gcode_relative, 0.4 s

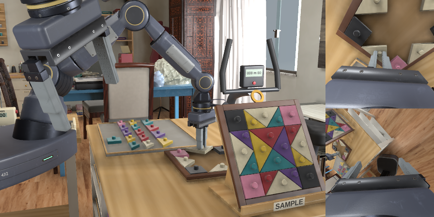R 603 -236 1125, 0 39 -92, 4 -92 -39, 110. L 472 488 842, 0 0 -100, -15 -99 0, 14. Base. Camera 919 -591 1197, -48 86 -19, 87 49 -1

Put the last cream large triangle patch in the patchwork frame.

T2 G91 G1 X-0.6 Y1.0 Z-6.8 A0.0 B0.0 C0.0 S28.0
